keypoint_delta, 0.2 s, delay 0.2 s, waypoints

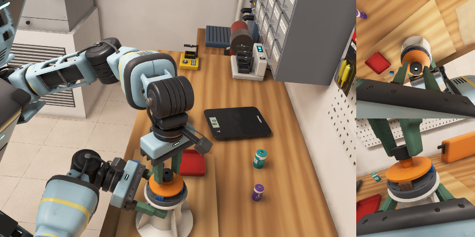R 3 628 490, 95 26 -19, -20 1 -98, 79. L 4 537 491, 0 100 0, -76 0 -65, 40. Base. Camera 729, 3 61 79, 100 -5 0

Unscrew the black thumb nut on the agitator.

R500500500498501491502499509 L500501500487500550513500450 B500500500
